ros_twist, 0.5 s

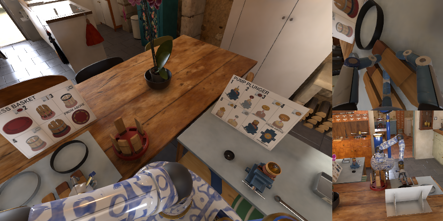R 423 269 817, 77 -1 -64, -64 0 -77, 43, tips 0 -24 143, 30 13 145, -29 13 145. Base. Camera -4 97 1586, 46 -46 -76, -70 -71 0

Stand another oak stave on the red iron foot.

twist: {linear: {x: -0.006, y: -0.050, z: 0.164}, angular: {x: 0.31, y: 0.02, z: -0.52}}
gripper: {position: 0.022}
thumb: {thumb_x: 0.000, thumb_y: 0.001, thumb_z: 0.002}
index: {index_x: -0.003, index_y: -0.001, index_z: -0.001}
middle: {middle_x: 0.003, middle_y: -0.002, middle_z: -0.001}
cmd_vel: {linear: {x: 0.000, y: 0.000}, angular: {z: 0.000}}
